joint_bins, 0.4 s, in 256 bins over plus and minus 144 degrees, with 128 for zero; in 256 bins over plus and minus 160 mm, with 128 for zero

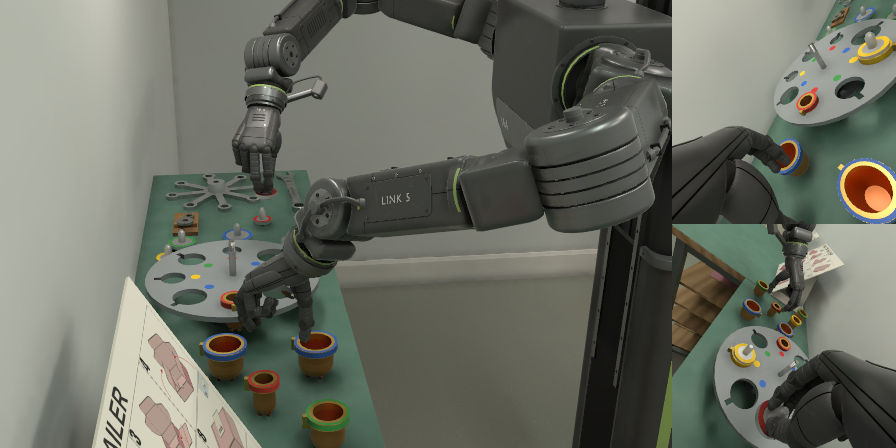R joints 107 50 -117 111 108 -38 -21, 480 -114 935, 0 0 -100, 34 94 -1, 4, tips 13 29 104, 20 46 105, 5 47 105, -8 35 48, -18 34 43. L joints 102 65 -123 118 65 -35 31, 485 216 873, -1 1 -100, -82 57 1, 58, tips 13 -4 104, 20 -74 106, 5 -75 105, -9 -34 55, -18 -33 49. Torso joints 684. Base. Camera 539 1175 1419, -12 -91 -39, -99 13 1

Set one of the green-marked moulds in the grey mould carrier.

126 113 130 119 126 130 136 0 128 128 128 128 128 128 128 128 128 127 129 127 128 128 128 124 136 134 119 166 118 67 184 128 128 128 128 128 128 128 128 128 128 128 128 129 128 128 127 128 128 128
